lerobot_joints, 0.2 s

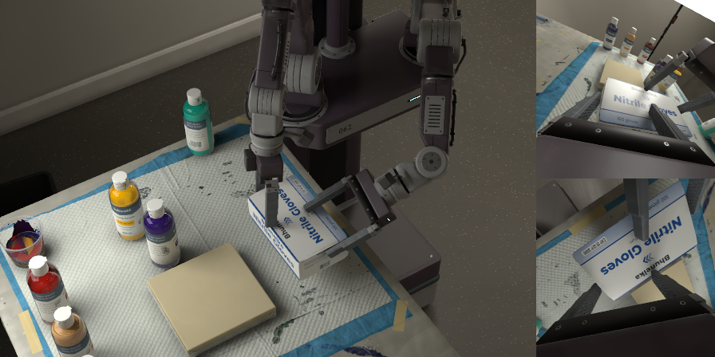R joints 43 1 136 -2 31 67, 267 -386 883, 13 -14 -98, 93 -32 17, 107. L joints -37 58 72 82 56 72, 389 -324 887, -21 -87 -45, -97 12 21, 102. Torso joints 552. Camera 1376 -936 2306, -60 31 -74, 49 87 -4
{"right_j1.pos": 43.0, "right_j2.pos": 1.5, "right_j3.pos": 136.1, "right_j4.pos": -1.6, "right_j5.pos": 31.4, "right_j6.pos": 67.5, "right_grip.pos": 97, "left_j1.pos": -36.6, "left_j2.pos": 58.2, "left_j3.pos": 71.6, "left_j4.pos": 81.5, "left_j5.pos": 55.9, "left_j6.pos": 71.8, "left_grip.pos": 92, "t1.pos": 551.9}

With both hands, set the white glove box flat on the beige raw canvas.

{"right_j1.pos": 45.1, "right_j2.pos": 3.2, "right_j3.pos": 132.7, "right_j4.pos": 0.3, "right_j5.pos": 32.6, "right_j6.pos": 63.4, "right_grip.pos": 96, "left_j1.pos": -37.9, "left_j2.pos": 59.1, "left_j3.pos": 69.7, "left_j4.pos": 82.8, "left_j5.pos": 55.5, "left_j6.pos": 72.8, "left_grip.pos": 91, "t1.pos": 552.0}
